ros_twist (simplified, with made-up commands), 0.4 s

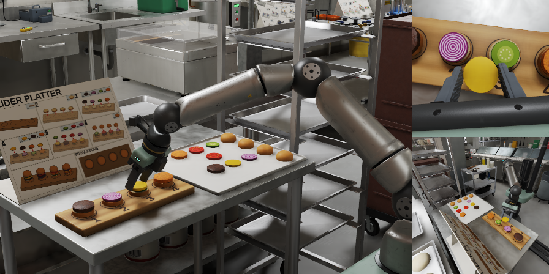R 671 317 79, 47 11 -87, 23 -97 0, 50. Camera -555 1243 725, 68 -66 -32, -69 -72 0

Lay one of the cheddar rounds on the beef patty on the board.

twist: {linear: {x: 0.059, y: 0.228, z: 0.008}, angular: {x: 0.00, y: 0.00, z: 0.04}}
gripper: {position: 0.050}
